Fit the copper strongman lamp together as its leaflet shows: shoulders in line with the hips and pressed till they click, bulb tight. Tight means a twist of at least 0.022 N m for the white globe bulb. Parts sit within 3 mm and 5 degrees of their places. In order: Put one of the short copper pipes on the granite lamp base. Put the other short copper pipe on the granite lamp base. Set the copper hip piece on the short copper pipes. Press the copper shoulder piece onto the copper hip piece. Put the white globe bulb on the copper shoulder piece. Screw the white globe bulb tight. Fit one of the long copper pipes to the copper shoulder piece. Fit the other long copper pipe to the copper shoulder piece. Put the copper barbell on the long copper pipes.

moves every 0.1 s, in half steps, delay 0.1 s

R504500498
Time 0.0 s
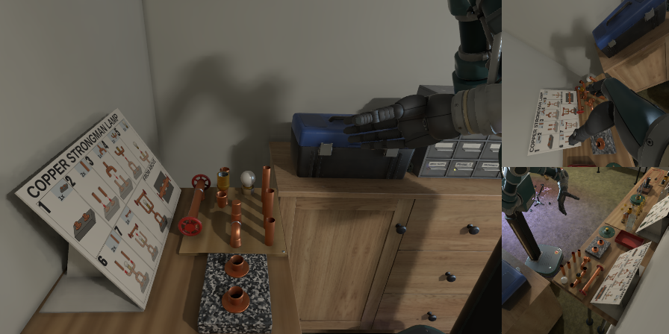C528 R541537368404526511521536591096t515488623i521606624m504606625r487607622l472604602e587472403

B502503498
B508511491
R502498498 B517521482
B526532473
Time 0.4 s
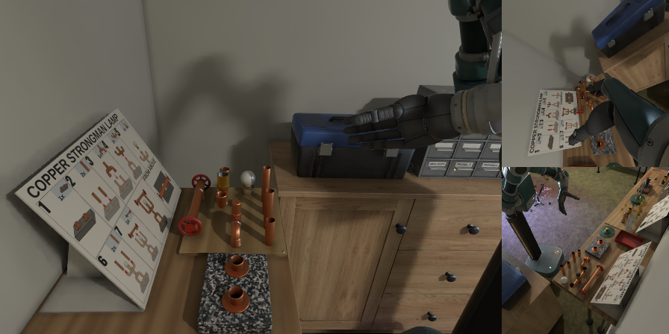C528 R540537367404526513522537590096t515488623i521606624m504606625r487607622l472604602e587472401

B534541466
B539548460
B542551457
B543552456
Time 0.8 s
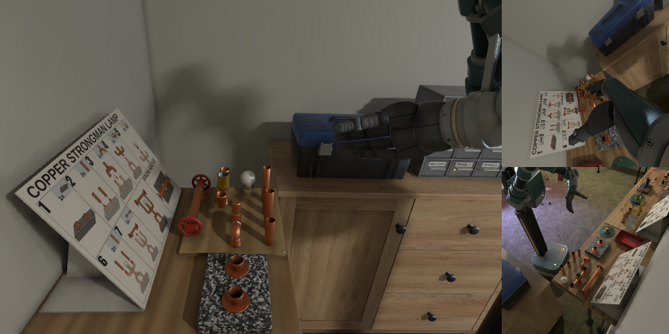C528 R531537357406526522531536588096t515488623i521606624m504606625r487607622l472604602e583472389

B543550456
B540547459
B534541464
B527534472
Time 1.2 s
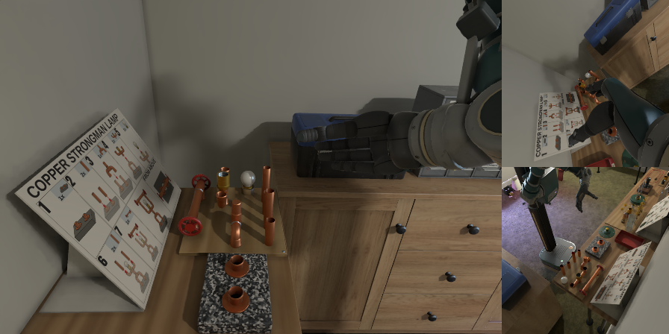C528 R520537349409526533541536584096t515488623i521606624m504606625r487607622l472604602e575472374

B519524480
B510513489
hold
hold
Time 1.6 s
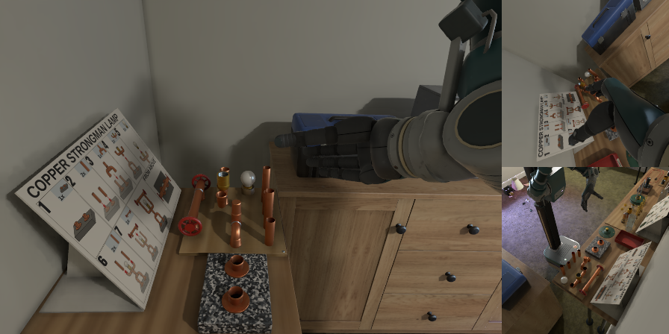C528 R515537345411526538546536581096t515488623i521606624m504606625r487607622l472604602e570472366

hold
hold
hold
hold
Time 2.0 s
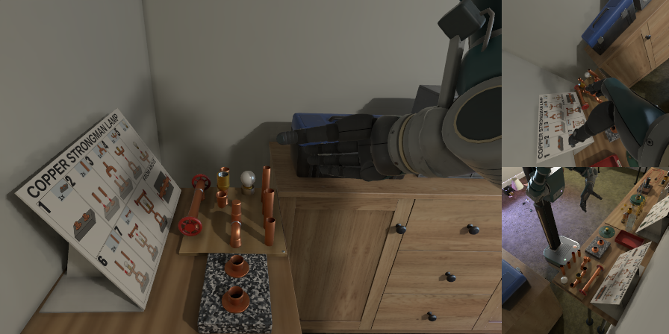C528 R516537346411526538545536581096t515488623i521606624m504606625r487607622l472604602e570472366

hold
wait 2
Rr500499500
Ri501500500m501500500r500480501l501492504
Ri502500500m502500500r501448487l503463506
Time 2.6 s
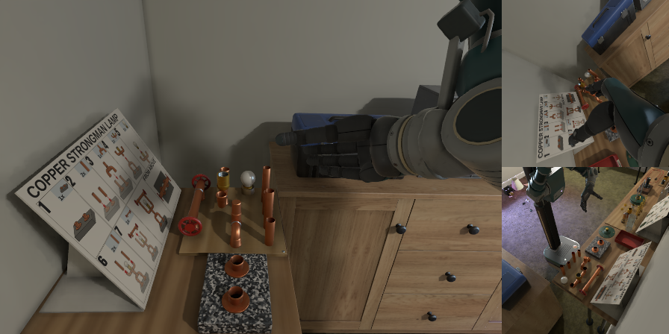C528 R515537346411526538545536581096t515488623i521606624m504606625r487606622l472604602e570472366

Ri502500500r502437457l507439486
Rr502458447l506447460
Rr502486461l505473456
Rr501499487l501496474
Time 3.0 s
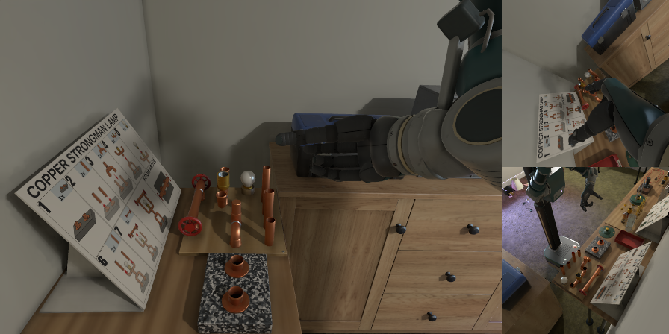C528 R515537346411526538545536581096t515488623i523606624m506606625r489540575l479539579e570472366

Rr500500498l500500491
Rr500500498
R501502497r500501497l500500498
R504508499495500497500r500500498l500500498
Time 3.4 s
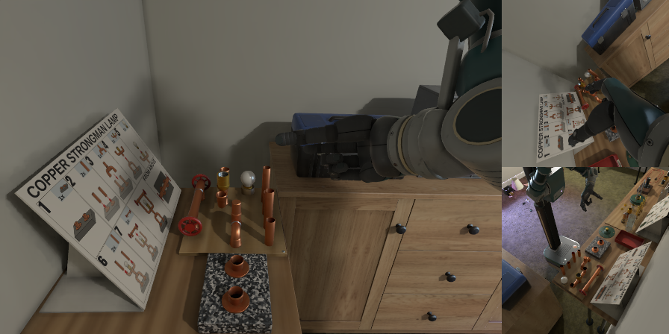C528 R515537346411526538545536581096t515488623i523606624m506606625r490540568l479538562e570472366

R506516498488502495500r500500498e497502511
R508522498480502492500r500500499l500500498e497500516
R509530495475504489500e496502520
R513538494470504486500e494502527
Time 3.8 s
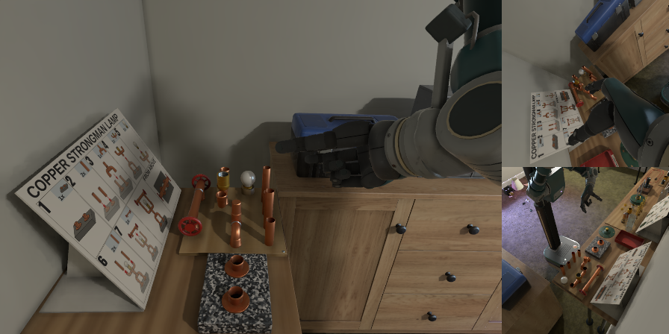C528 R516542345413535536549543576096t515488623i523606624m506606625r490540566l478539560e569472369

R515546489464506484500e494506533
R520548483454508481500e493504542
R524550476447510479500e492506549
R529548466441512479500e494508552
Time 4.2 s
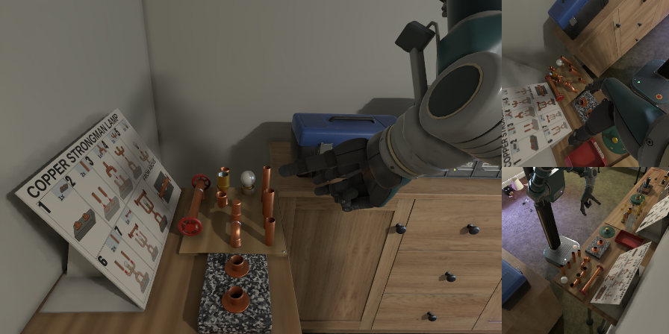C528 R519551343419552528557555561096t515488623i523606624m506606625r490540566l478539560e569473374

R532544456436516478500e493512557
R535536445430518478500e494516561
R536524434426522478500e494518567
R534508424419528476500e495522571
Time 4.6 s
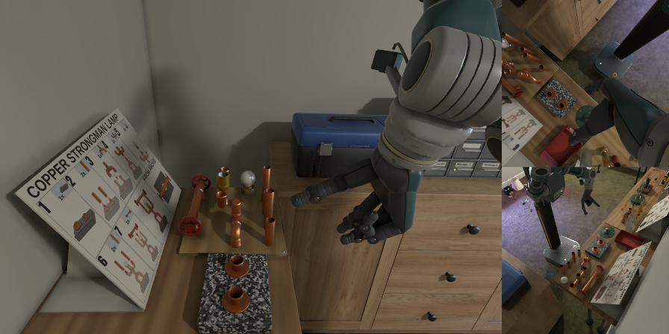C528 R526561333430571509571566524096t515488623i523606624m506606625r490540566l478539560e568474385

R530488417414532475500e497526575
R523466415412536476500e500530578
R513444416410542474500e502534577
R498424423407548473500e502538579
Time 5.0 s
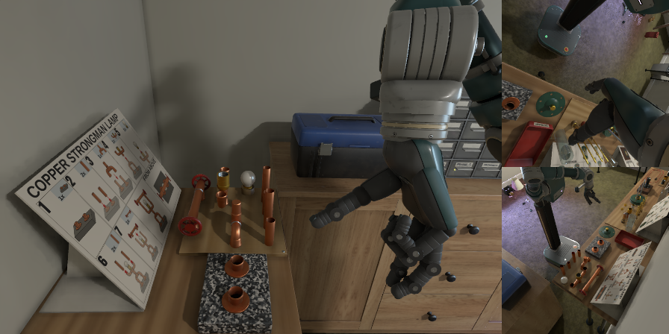C528 R531558315441578479580552469096t515488623i523606624m506606625r490540566l478539560e568479399

R481406435407552473500e504542577
R465392450410554474500e503548575
R451386472412556474500e505550570
R439386492414558473500e504552566
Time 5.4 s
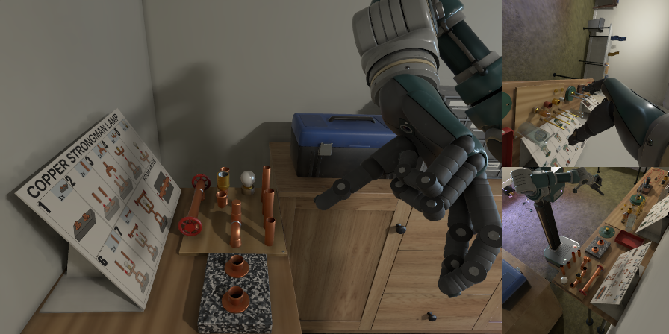C528 R526538302442567454563502423096t515488623i523606624m506606625r490540566l478539560e569486413

R429394514418560474500e504554560
R423410535424562474500
R418428553431562474500
R419446568439564473500e498552540
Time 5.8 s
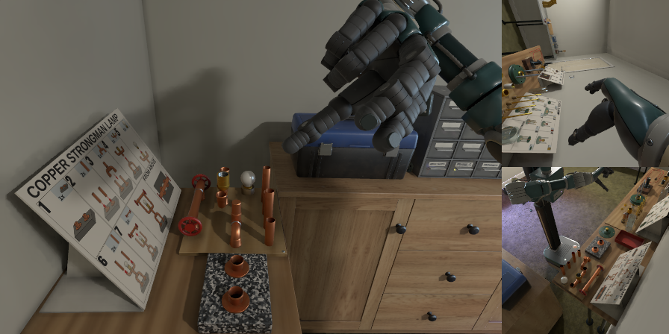C528 R511517306431551449523448418096t515488623i523606624m506606625r490540566l478539560e571495424

R421470580447564471500e497550537
R427492593452564469500e498548532
R436510600459564469500e499546530
R448528607465564469500e502544527
